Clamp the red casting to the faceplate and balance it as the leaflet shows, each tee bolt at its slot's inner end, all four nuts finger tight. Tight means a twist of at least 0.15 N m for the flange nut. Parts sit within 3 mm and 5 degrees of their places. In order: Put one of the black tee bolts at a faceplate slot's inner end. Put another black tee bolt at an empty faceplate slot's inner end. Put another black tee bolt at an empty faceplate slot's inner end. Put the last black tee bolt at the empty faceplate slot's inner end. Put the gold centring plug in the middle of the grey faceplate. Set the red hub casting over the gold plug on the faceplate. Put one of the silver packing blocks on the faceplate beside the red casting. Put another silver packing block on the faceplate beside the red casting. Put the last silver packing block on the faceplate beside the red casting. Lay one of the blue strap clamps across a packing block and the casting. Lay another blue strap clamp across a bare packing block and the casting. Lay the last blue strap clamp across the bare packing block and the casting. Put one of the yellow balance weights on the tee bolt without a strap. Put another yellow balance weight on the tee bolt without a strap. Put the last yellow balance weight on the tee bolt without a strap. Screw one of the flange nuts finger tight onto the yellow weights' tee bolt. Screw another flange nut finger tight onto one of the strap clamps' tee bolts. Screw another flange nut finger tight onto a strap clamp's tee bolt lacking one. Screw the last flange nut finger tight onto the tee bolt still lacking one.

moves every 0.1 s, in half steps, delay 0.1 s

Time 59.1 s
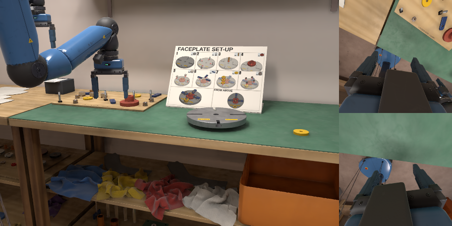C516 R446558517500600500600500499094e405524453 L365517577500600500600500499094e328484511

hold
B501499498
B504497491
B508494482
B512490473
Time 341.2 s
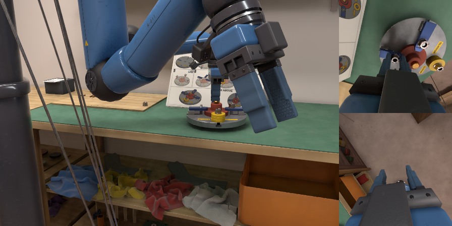C516 R534532350533589469432500427057e467525413 L542568542500600500520500402027e464508522

L500498500500388500500
L500500500500386500500
L500500500500386500500
L500498500500386500500
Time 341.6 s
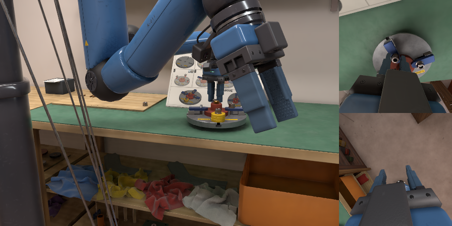C516 R534532350533589469432500427057e467525413 L542568542500600500588500452027e464508522

L500498500500386500500
L500500500500386500500
L500500500500388500500
L500500500499388498500
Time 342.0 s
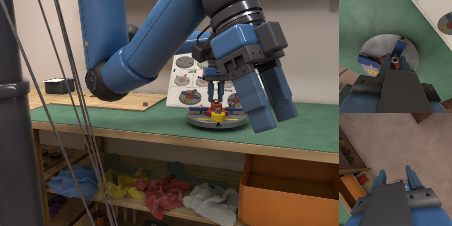C516 R534532350533589469432500427057e467525413 L542568542500600500593500536027e465508523

L499500498499386498500
L497500499500412500473
L500498500500458500500
hold
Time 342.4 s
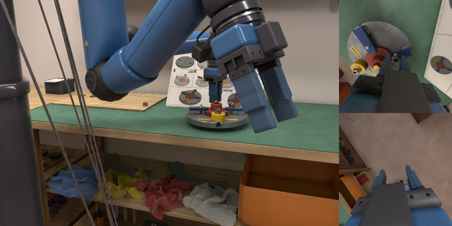C516 R534532350533589469432500427057e467525413 L542568542500600500555500584027e464508522

hold
hold
hold
L498500501500526500500
L498500501500572500500
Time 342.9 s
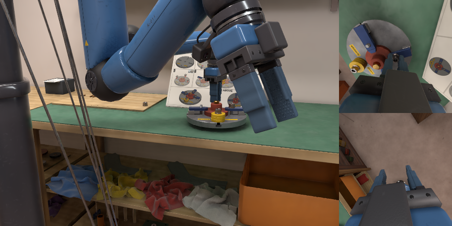C516 R534532350533589469432500427057e467525413 L542568542500600500557500582018e464508522

L500500500500604500500
L500500500500612500500
L500500500500614500500
L500500500500614500500
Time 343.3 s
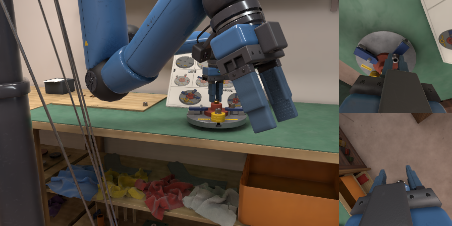C516 R534532350533589469432500427057e467525413 L542568542500600500598500519018e464508523

L500500500500614500500
L500500500500614500500
L500500500500614500500
L502500499499614498500
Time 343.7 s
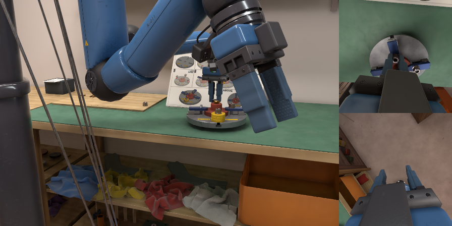C516 R534532350533589469432500427057e467525413 L542568542500600500578500437018e464508522

L502500499499612498500
L501500497500614500500
L501500497500614500500
L501500497498614501500
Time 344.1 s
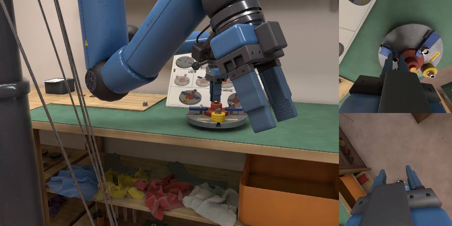C516 R534532350534589469432500427057e467525413 L542568542500600501502501400018e464508522

L499500498498614501500
L499500498497614499500
L499500498497614499500
L499500498500614500500
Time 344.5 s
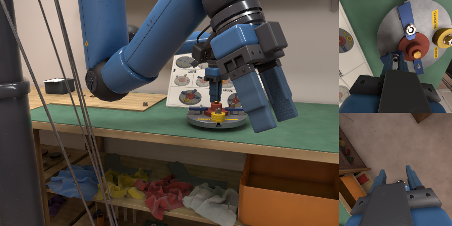C516 R534532350533589469432500427057e467525413 L542568542500600500425500434018e464508523

L499500498500614500500
L499500498498614501500
L499500498498614501500
L499500498500614500500
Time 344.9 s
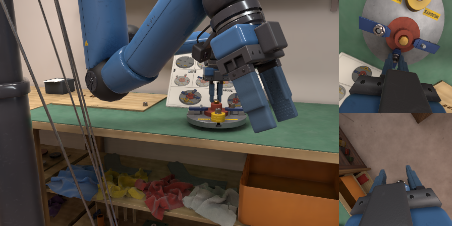C516 R534532350533589469432500427057e467525413 L542568542500600500401500515018e464508523

L499500498500614500500
L499500498498614501500
L499500498498588501500
L499500498498542501500
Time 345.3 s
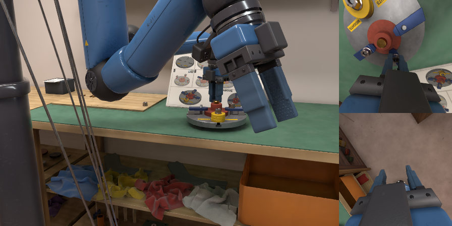C516 R534532350533589469432500427057e467525413 L542568542500600500446500584018e464508522

hold
hold
L497500499500500500514
L497500499500500500509
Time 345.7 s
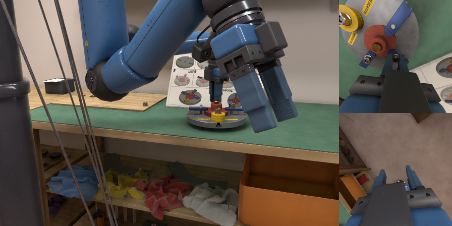C516 R534532350533589469432500427057e467525413 L542568542500600500455500589018e464508522

hold
hold
L500498500500492500500
L500498500500452500500
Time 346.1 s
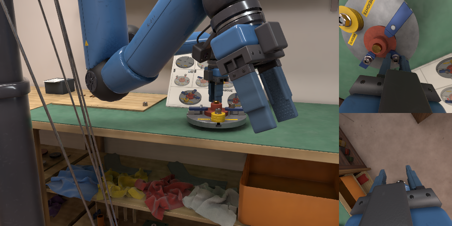C516 R534532350533589469432500427057e467525413 L542568542500600500454500589027e464508522

L500500500500408500500
L501500502500390500500
L501498502500386500500
L500498500500386500500
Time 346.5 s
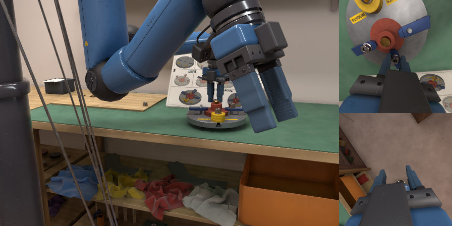C516 R534532350533589469432500427057e467525413 L542568542500600500408500540027e464508523

L499500498500386500500
L500500500500386500500
L500500500500386500500
L500498500500388500500
